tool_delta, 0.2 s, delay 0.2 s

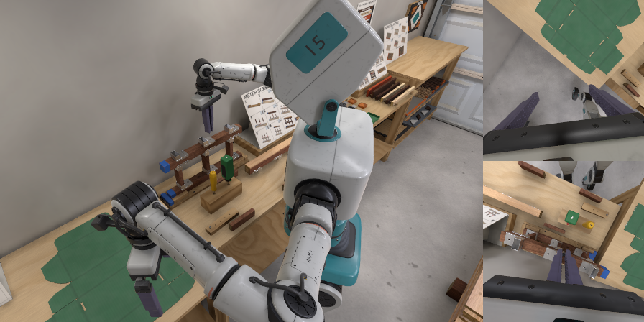R -140 692 1035, 0 100 -1, -55 -1 -83, 8. L -184 637 339, 0 100 0, -2 0 100, 128. Base. Camera 1020, 0 64 77, 100 1 0

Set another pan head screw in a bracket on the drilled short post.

R459450518501500526492 L500500500500500500500 B500500500
